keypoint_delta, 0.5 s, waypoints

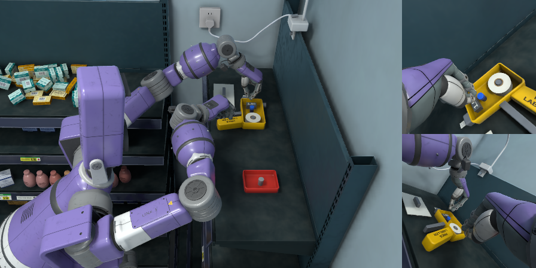R 99 882 1043, 42 83 37, 62 -56 55, 0, tips 13 43 122, 22 49 125, 4 51 126, -13 51 121. L 210 921 1206, 1 100 0, -99 1 16, 0, tips 16 -42 124, 24 -51 125, 6 -48 125, -10 -43 56. Base. Camera 999, 1 68 73, 100 -2 0

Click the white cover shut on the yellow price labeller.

R500500501497502496503497501t500500500i500500500m500499499r500499500 L410512585521500497521497501t500491497i499505498m499502498r500500500 B500500500
